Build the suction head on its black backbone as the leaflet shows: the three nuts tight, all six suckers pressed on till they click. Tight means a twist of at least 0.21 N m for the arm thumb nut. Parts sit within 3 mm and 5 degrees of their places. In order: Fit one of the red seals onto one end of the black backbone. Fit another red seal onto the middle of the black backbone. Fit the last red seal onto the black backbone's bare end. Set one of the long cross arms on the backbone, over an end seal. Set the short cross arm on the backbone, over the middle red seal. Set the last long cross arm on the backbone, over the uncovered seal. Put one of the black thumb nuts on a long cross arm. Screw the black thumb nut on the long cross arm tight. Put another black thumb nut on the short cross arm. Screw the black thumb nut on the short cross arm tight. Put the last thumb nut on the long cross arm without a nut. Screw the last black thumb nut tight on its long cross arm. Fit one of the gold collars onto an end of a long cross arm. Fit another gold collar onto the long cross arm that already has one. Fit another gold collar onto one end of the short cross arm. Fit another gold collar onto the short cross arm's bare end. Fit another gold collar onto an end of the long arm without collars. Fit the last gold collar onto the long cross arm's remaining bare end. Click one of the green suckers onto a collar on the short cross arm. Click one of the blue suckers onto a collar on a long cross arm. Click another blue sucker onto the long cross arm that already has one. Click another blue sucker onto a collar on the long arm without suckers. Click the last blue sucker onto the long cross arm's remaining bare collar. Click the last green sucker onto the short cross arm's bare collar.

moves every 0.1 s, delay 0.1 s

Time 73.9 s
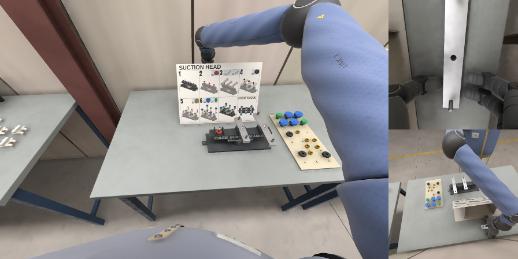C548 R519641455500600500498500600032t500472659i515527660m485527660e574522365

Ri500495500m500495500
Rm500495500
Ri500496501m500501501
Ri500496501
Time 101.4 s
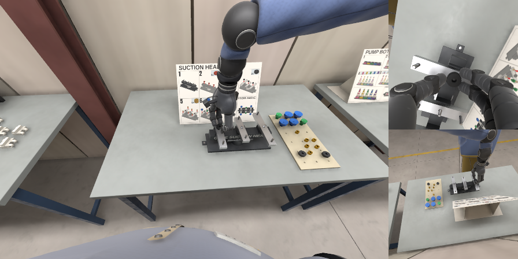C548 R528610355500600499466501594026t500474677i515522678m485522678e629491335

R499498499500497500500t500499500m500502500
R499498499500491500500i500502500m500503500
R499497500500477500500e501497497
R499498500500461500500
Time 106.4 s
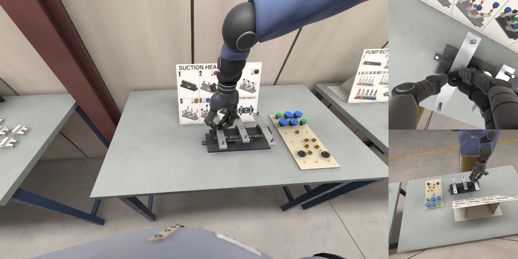C548 R528610356500600500596500527019t500479676i515520678m485521678e621474329

R499499500500549500500
R499499499500549500500e504507502
R499499499500549500500
R499499499501549500500
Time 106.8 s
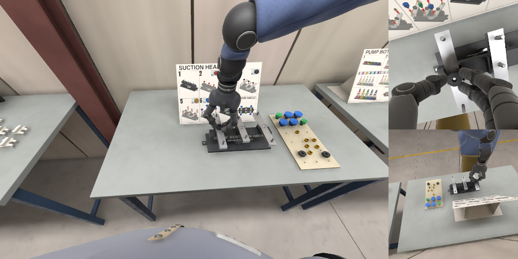C548 R528610356499600500590500457019t500478676i515520678m485520678e622476330

R499499499501548500500e505508503
R499499499500548500500
R499499499500549500500
R499499499500549500500e504508502
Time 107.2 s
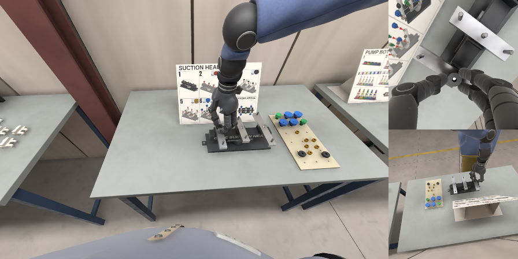C548 R528610356499600500541500409019t500478676i515520678m485520678e624480331

R499499499500549500500
R499499498500549500500
R499499498500548500500e505508502
R499499498500548500500
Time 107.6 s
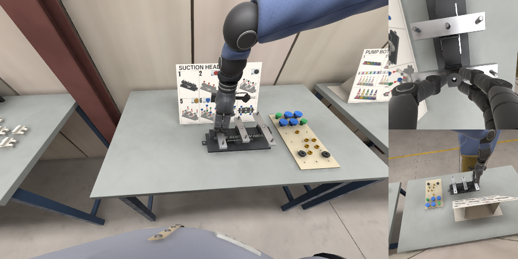C548 R528610356499600500471500404019t500478676i515520678m485520678e626482332

R499499498500549499500
R499499498500549500500e502507502
R498499498500549500500
R498498498500549500500
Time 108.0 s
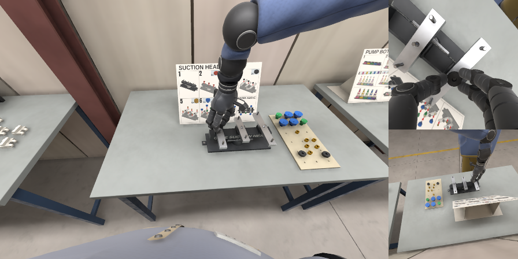C548 R529610356500600500415500447019t500478676i515519678m485520678e627484333

R498499498500548500500e504508502
R498499498500548500500
R498499498501548500500
R498499498501549500500e504508502
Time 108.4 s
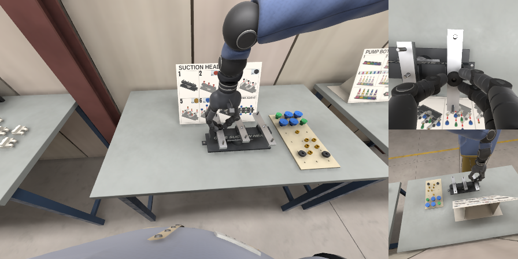C548 R529610356500600500401500514019t500478676i515519678m485520678e628487334

R498499498500549500500
R498499499500549500500e503507502
R498499499500549500500
R497499499500545500500t500506498i500496499m500496498e504507502
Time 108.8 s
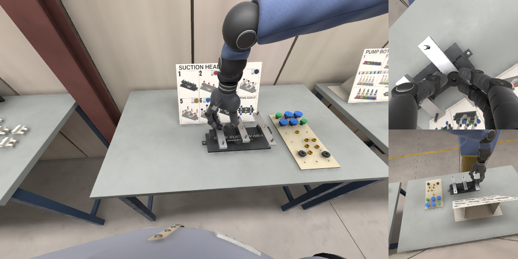C548 R529610356500600500434500575019t500478676i515519678m485520678e628489335

R498499499500533500500t500502500i500499500m500499500
R498499499500520500500t500499500i500501500m500501500
R498499499500510500500t500498500i500502500m500502500
R498499499500505500500t500497500i500504500m500503500
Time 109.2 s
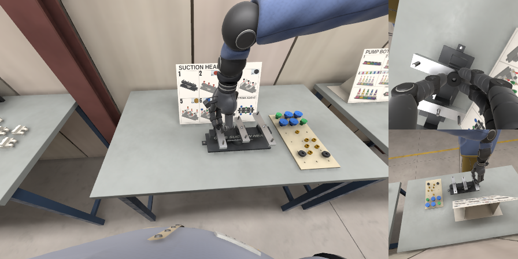C548 R528610355500600499464501593023t500476677i515520678m485521678e629491336

R499499499501503500500t500497500m500503500
R499498499501501500500m500503500
R499498499500495500500i500502500
R499498499500486500500i500502500e501497498
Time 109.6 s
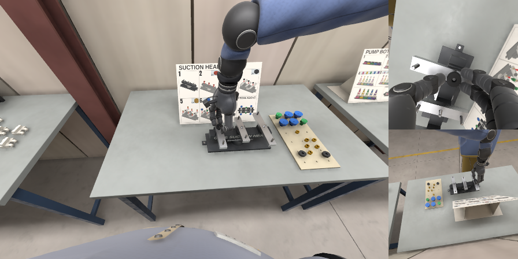C548 R528609355500600500464500593029t500473677i515524678m485525678e629491335

R500498500500470500500
R500497500500457500500
R499498500500451499500e500496498
R499499500500450499500
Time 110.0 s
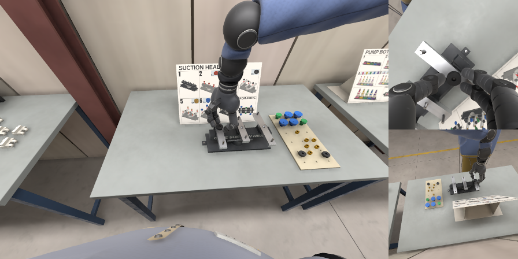C548 R529609356500600500421500561030t500473677i515525678m485525678e628489334

R498499499500450500500e499494497
R499499499499450500500
R500498500500450499500e499494497
R499499500500450500500
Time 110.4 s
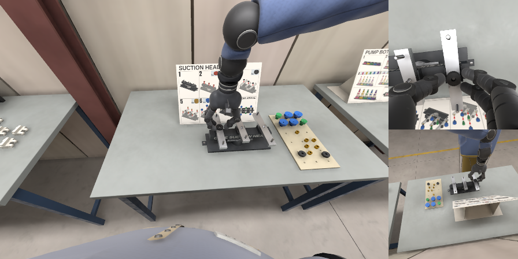C548 R529609356500600500400500492030t500473677i515525678m485525678e627486334

R498499500500450500500e499495497
R498499500500450500500
R499498500500450499500e498494498
R499498499500450499500
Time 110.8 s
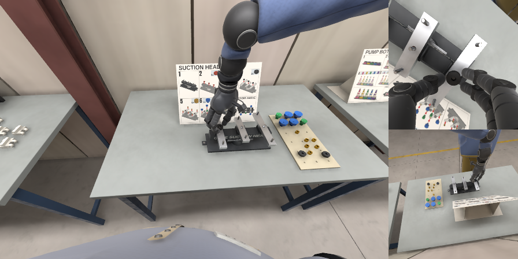C548 R529609356500600500431500428030t500473677i515525678m485525678e626483333

R498499499500450500500e498494497
R498499499500450500500
R498499500500450500500
R498499500500450500500e499495497
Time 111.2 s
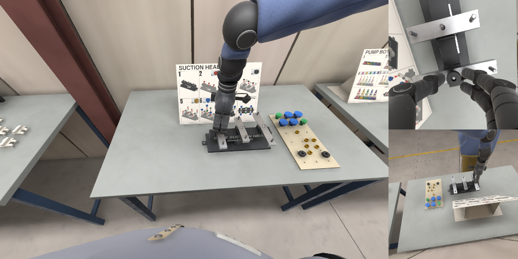C548 R528609356500600500497500400030t500473677i515525678m485525678e625481332

R498499499500450500500
R498498498500450500500
R499499498500450499500e498495498
R499499499500450499500
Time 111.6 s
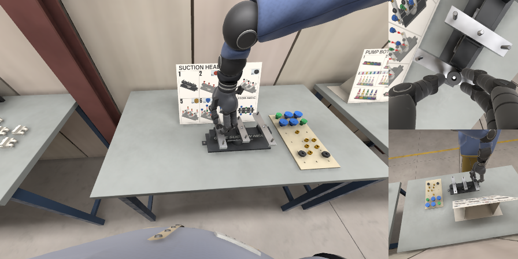C548 R528609356500600500565500424030t500473677i515525678m485525678e623478331

R498499499500450500500e497493497
R498499499499450500500
R499498499500450500500
R499499498500451500500e499495496
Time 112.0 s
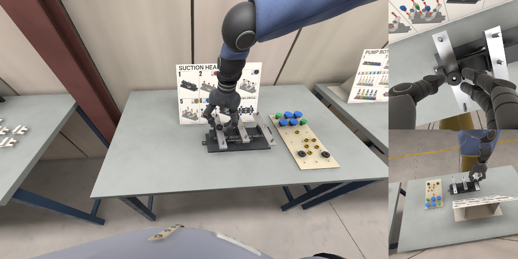C548 R528609356500600500599500487030t500473677i515525678m485525678e622475330

R499499498500451500500
R499499498500450500500e497494497
R499499499500450500500
R499500499500450500500e497495497
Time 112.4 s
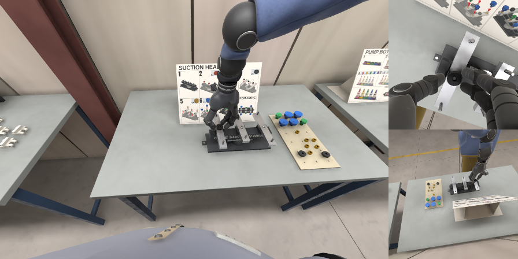C548 R528610356500600500583500556030t500473677i515525678m485525678e620472328

R500501498499450500500
R500500498499454499500
R499499499500468500500e498496498
R498499499500482500500t500506500i500495500m500495500
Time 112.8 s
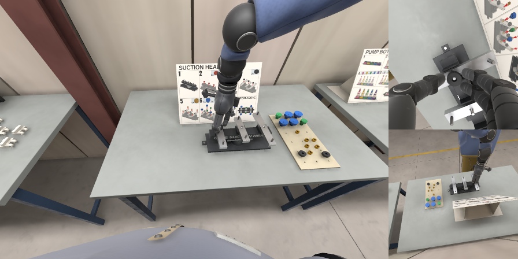C548 R528610356500600500534500594030t500473677i515525678m485525678e618469327

R499498499500491500500
R499499499500496500500t500506500i500495500m500495500
Rt500501500i500495500m500500499
Ri500495500m500501500
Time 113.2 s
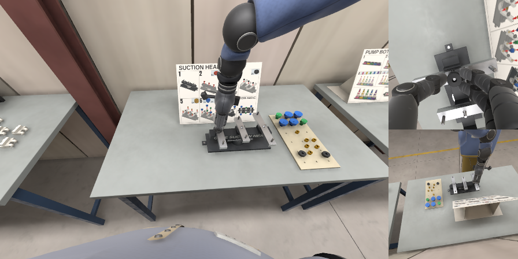C548 R528610356500600500526500597022t500477677i515520678m485522678e618469327

Rt500504498i500499499m500497499
Rt500508498i500498499m500494499
Rt500507498m500495499
Rt500507498i500497499
R499499500500514500500t500508497i500496498m500495498
R499499500500533500500i500495498
R499499500501545500500e505508503
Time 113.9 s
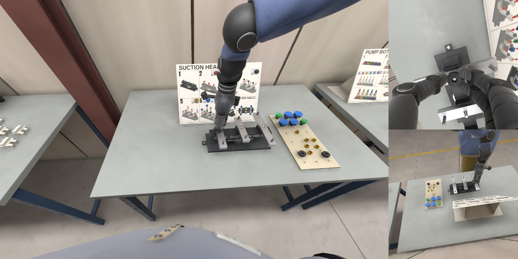C548 R528610356500600499539501592020t500478677i515520678m485521678e619470328

R499499500501548500500t500509497m500494499
R498498500500549500500t500510496i500495498
R499499500500549500500i500494498m500494498e504508503
R499499500500549499500
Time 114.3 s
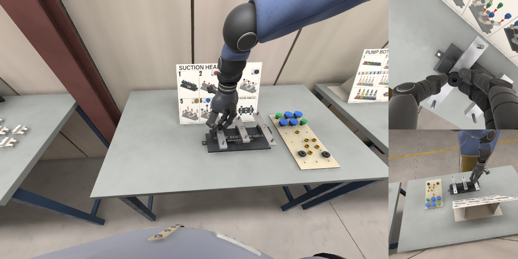C548 R528610356499600499589501545020t500478677i515520678m485521678e621473329

R499498499501549499500t500510497
R499499499501549500500e506508503
R500499499501548500500
R499498499500548500500
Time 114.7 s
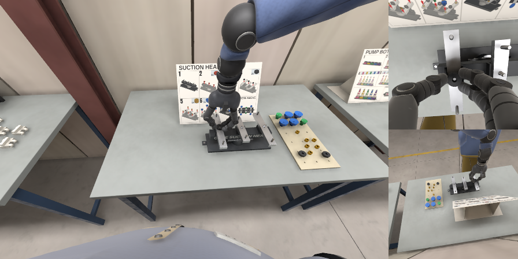C548 R528610356500600500597500475019t500478677i515519677m485521678e622476330

R499499499500549500500e506509502
R500499499500549500500
R499498499500549500500e504507502
R499499499500548500500
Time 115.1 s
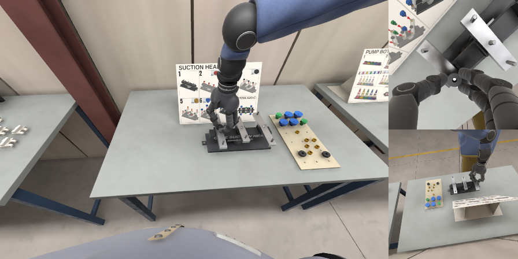C548 R528610356500600500557500418019t500478677i515519677m485520677e624479331

R499499498500548500500
R499499498500549500500e504507502
R499499498500549499500
R498498498500549499500
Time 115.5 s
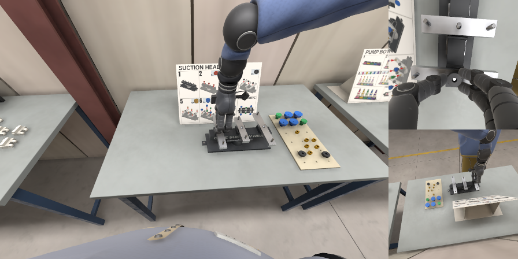C548 R528610356500600500490500401019t500478677i515519677m485520677e625482332

R498499498501548500500e505509502
R499499498501548500500
R498498498500548500500e505507501
R498499498500549500500
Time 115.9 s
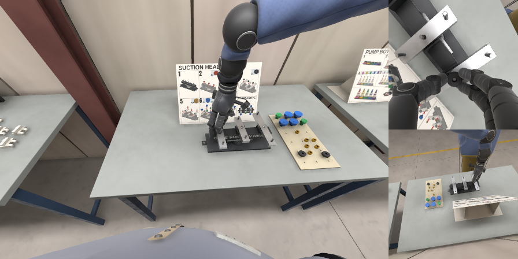C548 R529610356500600500428500431019t500478677i515519677m485520677e626484333

R498499498500548500500e505507502
R498498498500549500500
R497499499500549500500e504507502
R497499499501548500500
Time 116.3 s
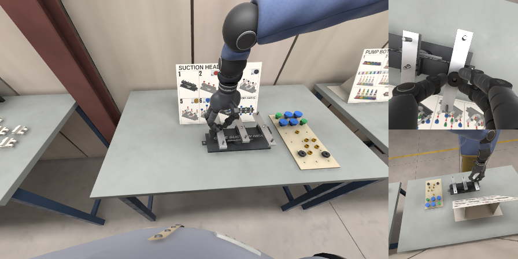C548 R529610356500600500400500495019t500478677i515519677m485520677e627487334

R497498499501548500500e506506501
R497499499501549500500
R497499499500549500500e505508502
R497499499500549501500
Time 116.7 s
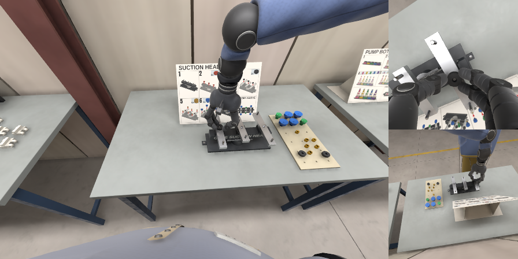C548 R529610356501600500421501561019t500478677i515519677m485520677e628489335

R498498500501541501500t500505498i500498499m500497499e504506500
R498498500501527500500t500499500i500500501m500499500
R498498500500515500500t500498500i500502500m500502500
R498499500500507500500t500498500i500503500m500503500
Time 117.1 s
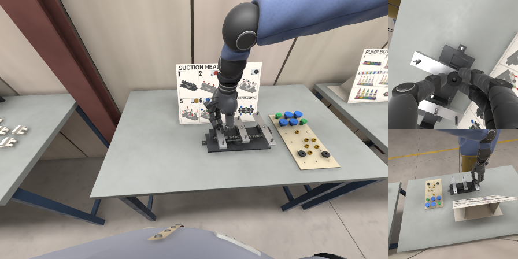C548 R528610356500600500461500592021t500477677i515520678m485521678e629491336

R499499499500504500500t500497500i500504500m500504500
Ri500504500
R499498499500498500500t500497500i500502500m500501500
R499498499500492500500t500499499i500502500m500501500
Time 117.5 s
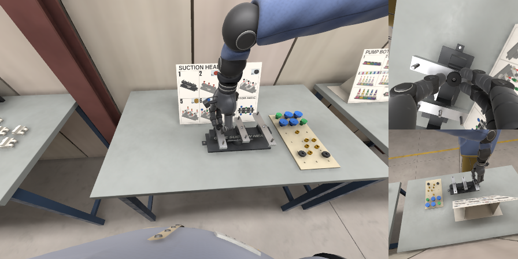C548 R528610355500600499466500594028t500473677i515524678m485524678e629491335

R499497499500481500500
R499497500500465500500e500495497
R499498500500454500500
R499499500500450499500e500495498
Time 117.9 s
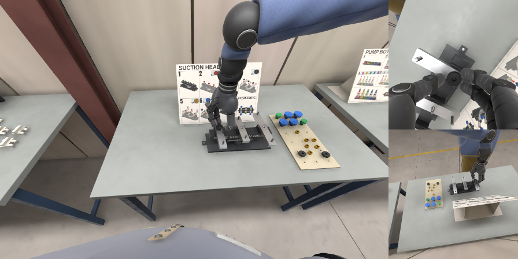C548 R529610356500600500434500575030t500473676i515525678m485525678e628489335

R499499499500450500500
R499499500500450500500e500494497
R499499500500449500500
R499498500500450499500
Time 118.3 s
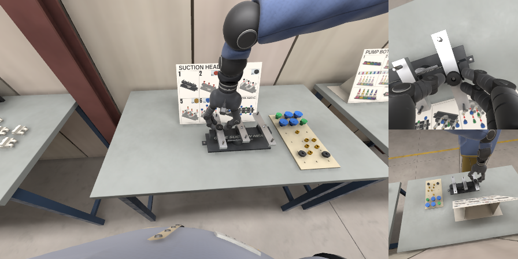C548 R529610356500600500401500512030t500473676i515525678m485525678e628487334

R499499499500450500500e500495496
R499499500500450500500
R498499499500450500500
R498498500500450500500e498495498
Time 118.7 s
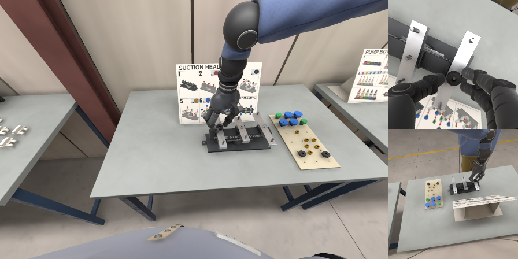C548 R529610356500600500418500442030t500473676i515525678m485525678e627484333

R498499500500450500500
R498498500500450500500
R499499499500451499500e497495498
R499499499500450499500
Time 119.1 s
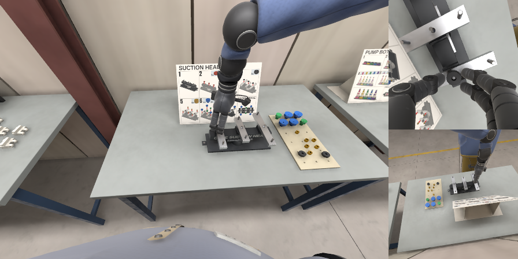C548 R528610356500600500478500403030t500473676i515525678m485525678e625482332

R498499499500450500500e498494497
R498499499500450500500
R498498499500450500500e499494497
R498499499500450500500
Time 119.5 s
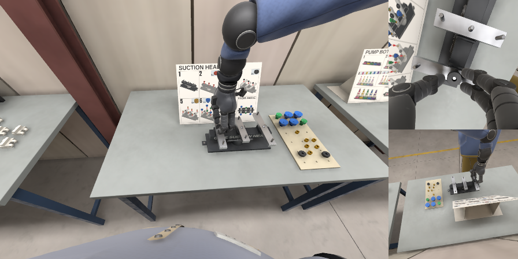C548 R528610356500600500549500413030t500473676i515525678m485525678e623478331

R498499499500451500500e498494497
R498499498500450500500
R499498498500450500500e498494496
R499499498500450500500
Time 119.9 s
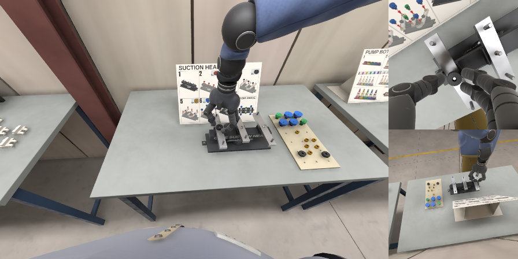C548 R528610356500600500594500467030t500473676i515525678m485525678e622475330

R499499499500450500500e498495497
R499499499500450500500
R499499499500450500500e497494497
R499500498499451500500
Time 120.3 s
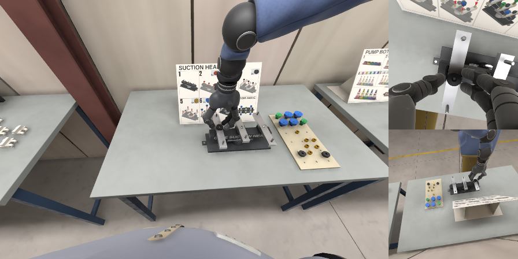C548 R528610356500600500592500539030t500473676i515525678m485525678e620472328

R499500498500450499500
R500500498500450500500e497495497
R500500499500460500500
R499499499500473500500
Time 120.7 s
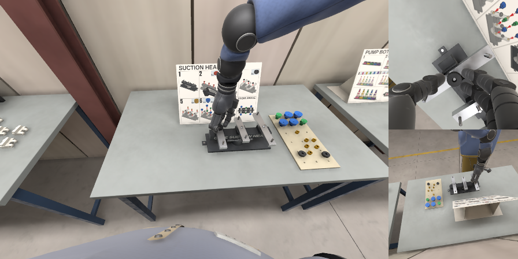C548 R528610356500600500544500590030t500473676i515525678m485525678e619470327

R499499499500486500500t500504500i500496500m500496500
R499499499500494500500
R499499499500497500500t500504500i500496500m500496500
Rt500504500i500496500m500496500
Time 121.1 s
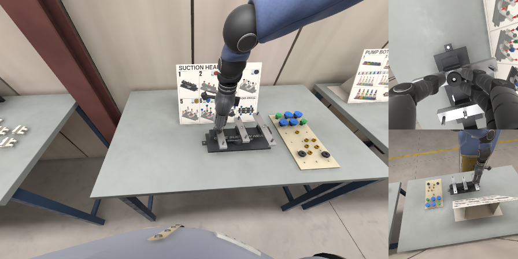C548 R528610356500600500526500597024t500476676i515522678m485522678e619470327

Rt500499500i500495500m500496500
Rt500501500i500499500m500501500
Rt500504499i500498499m500498499
R499499499500513499500t500508497i500496498m500496498
R499499499500532500500t500507498e503505501
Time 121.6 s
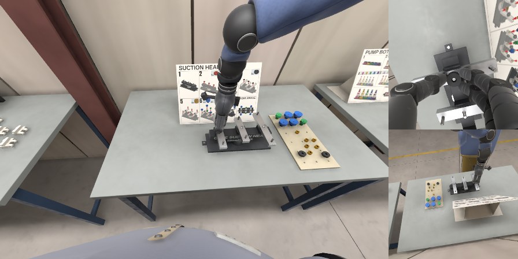C548 R528610356500600500527500596021t500477677i515520678m485521678e618470328

R498499500500544500500m500495499
R498498500500548500500t500507498i500495499m500495499
R498498500500549500500t500508497i500494498m500494498e506509504
R499499500501549500500
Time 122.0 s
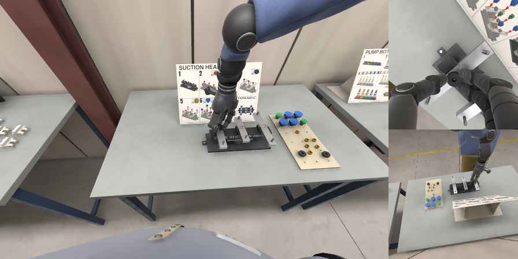C548 R528610356500600499579501561020t500478676i515520678m485520678e620472329

R499499500501548500500t500508497m500494498
R499498500500548500500e505508502
R499499500500549500500
R499499499500549500500
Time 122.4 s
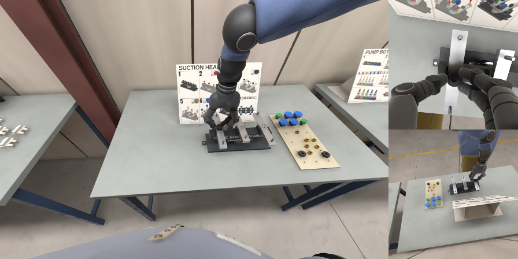C548 R528610356499600500600500495019t500478676i515520678m485520677e622475330

R499498499501549500500e506508502
R499499500500549500500
R499498499500548499500e503506503
R499498499500548500500
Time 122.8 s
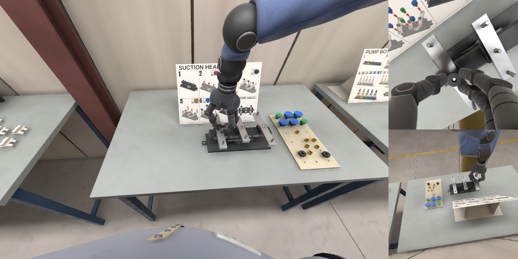C548 R528610356499600500572500431019t500478676i515520678m485520677e624479331

R499499499501548500500e504507502
R499499499500549500500
R499498499500549500500e503507502
R499499499500549500500
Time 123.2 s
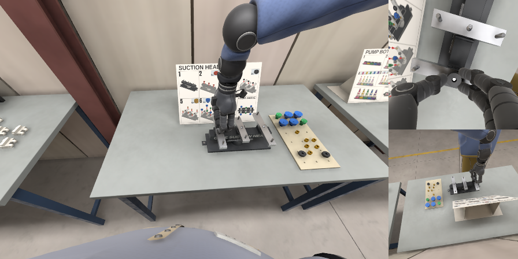C548 R528610356500600500510500401019t500478676i515520678m485520677e625481332

R499498499500549500500
R499498499500549500500e504507502
R499499499500548500500
R498498499501548500500
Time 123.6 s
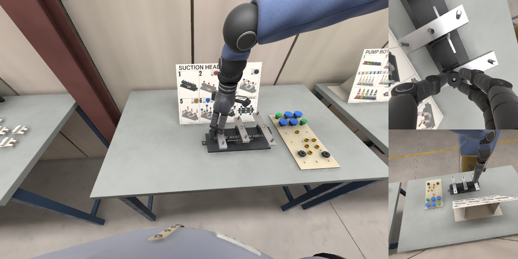C548 R529610356500600500442500418019t500478676i515520678m485520677e626484333

R499499499500549500500e504507501
R499499499500549500500
R498498498500549500500
R498499498500549500500e504508502
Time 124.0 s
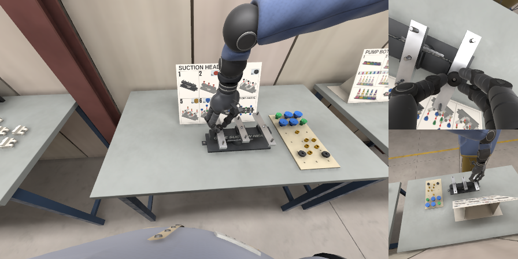C548 R529610356500600500403500475019t500478676i515520678m485520677e628487334

R498499499500549500500
R498498499500549500500
R498499499501548500500e503507502
R498499499501548500500
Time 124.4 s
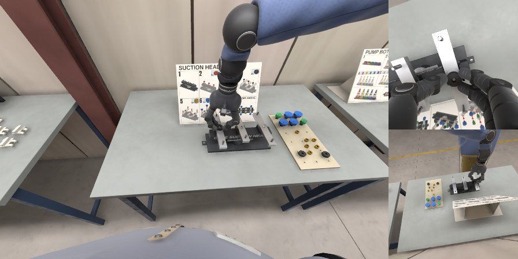C548 R529610356500600500410500545019t500478676i515519677m485519677e628489335

R498498499500549500500
R498499499500542500500t500505498i500497499m500497499e503507501
R498499499500529500500t500501500i500499500m500499500
R498498499500516500500t500499500i500501500m500501500
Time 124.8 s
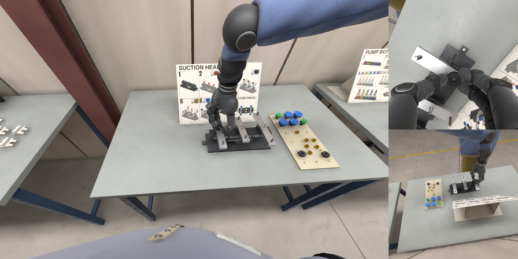C548 R528610356500600500455500589020t500477676i515519678m485520677e628491335

R499498499500509500500t500497500i500503500m500503500
R499499499t500497500i500504500m500503500
R499499499500502500500
R499499499500499500500t500499500i500503500m500502500
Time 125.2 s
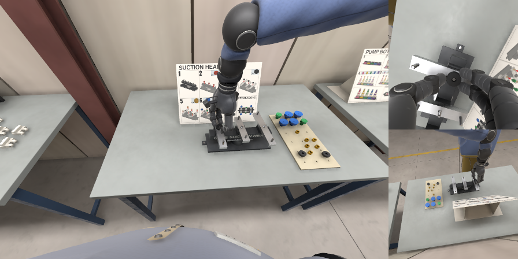C548 R528610356500600500465500594026t500474677i515522678m485523678e629491336

R499498499500494500500i500502500m500502500
R499497499500482500500i500502500m500502500
R499497500500466499500e500494498
R500498500500455499500
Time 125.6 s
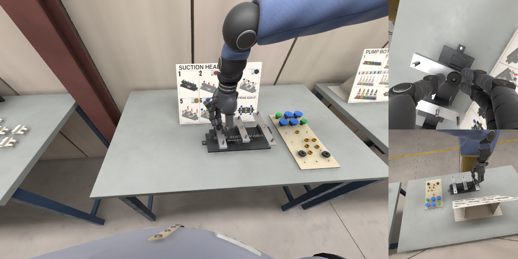C548 R528610355500600500449500586029t500474677i515525678m485525678e629490335

R499499500500450500500t500499500e500494497
R499499499500449500500
R499498500500450500500e500495497
R499499500500450500500
